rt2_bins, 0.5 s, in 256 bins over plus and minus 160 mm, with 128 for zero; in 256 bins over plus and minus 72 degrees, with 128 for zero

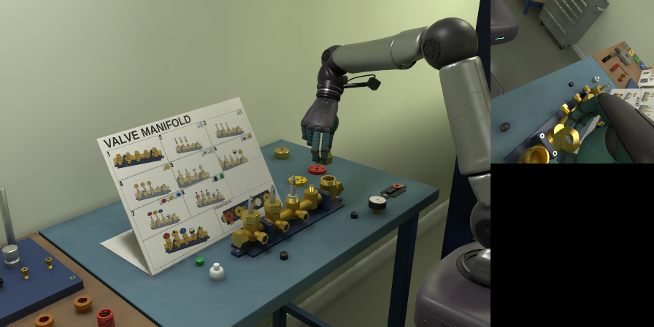R 499 -23 149, 3 -1 -100, -34 94 -2, 29, tips 15 23 124, 24 68 125, 6 67 125, -10 42 56, -22 42 51. Base. Camera -217 966 632, 65 -65 -38, -71 -70 -1

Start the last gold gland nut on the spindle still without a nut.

0 128 195 141 128 129 177 216 128 128 128 128 128 128 128 128 128 128 128 128 128 128 128 128 128 128
